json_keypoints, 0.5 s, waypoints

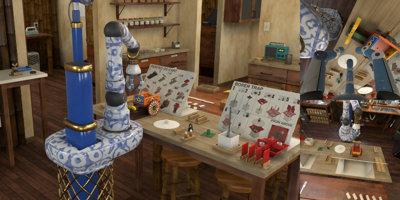R 322 160 204, 1 2 -100, 100 1 1, 34, tips 0 -25 147, 21 12 147, -21 12 147. Base. Camera -1076 -1417 751, 67 69 -28, 72 -70 1
{"arm": {"points": [320.2, 157.6, 323.5, 294.8, 160.2, 203.2, 348.5, 160.8, 203.9], "thumb": [0.0, -25.1, 146.9], "index": [21.3, 12.4, 146.6], "middle": [-21.4, 12.3, 146.6]}, "base": [0.0, 0.0, 0.000]}

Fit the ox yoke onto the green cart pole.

{"done": true}
